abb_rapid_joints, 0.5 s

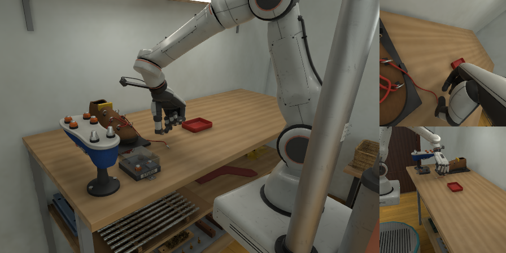R joints -25 15 108 -52 75 74, 541 131 37, -22 7 -97, 53 -83 -18, 6, tips 24 47 154, 25 87 157, 9 61 105, -14 57 93, -30 55 85. Torso joints 390. Base. Camera -253 597 445, 75 -55 -37, -58 -82 4
MoveAbsJ [-25.1,15.0,108.2,-52.0,75.3,73.6], vmax, fine, tool0;
g_MoveTo 6.5;
Set_thumb [24.4,46.5,154.1];
Set_index [25.1,87.2,156.7];
Set_middle [9.0,61.4,104.8];
Set_ring [-14.1,57.0,93.4];
Set_little [-30.2,55.1,84.5];
Set_torso [389.6];
Set_base [0.0,0.0,0.0];

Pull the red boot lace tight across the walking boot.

MoveAbsJ [-18.3,16.6,102.5,-37.7,74.6,33.3], vmax, fine, tool0;
g_MoveTo 6.0;
Set_thumb [24.5,46.4,154.1];
Set_index [25.1,86.9,156.6];
Set_middle [8.9,61.5,105.1];
Set_ring [-14.2,56.9,93.5];
Set_little [-29.9,56.0,83.8];
